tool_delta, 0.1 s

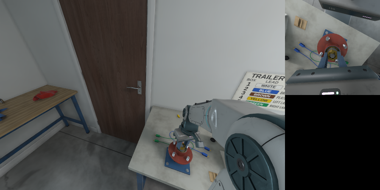R 213 517 323, -1 100 0, -98 -1 -20, 29. Base. Camera 669, 0 53 85, 100 0 0

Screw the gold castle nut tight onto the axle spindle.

R500499498500501500471 B500500500
